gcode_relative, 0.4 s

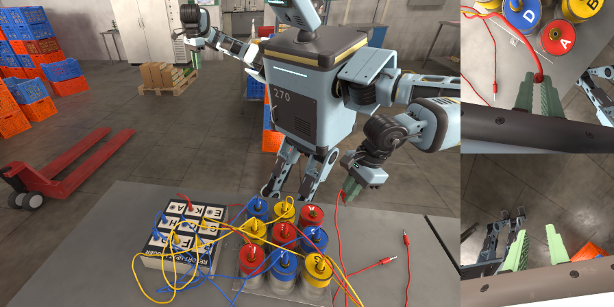R 329 -386 438, 0 0 -100, 0 -100 0, 26. L 295 416 218, 18 -8 -98, -41 -91 0, 12. Base. Camera 820 614 710, -44 -68 -58, -82 57 -4

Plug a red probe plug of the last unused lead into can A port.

T2 G91 G1 X42.5 Y-36.9 Z11.9 A-7.6 B-15.0 C-15.5 S0.4
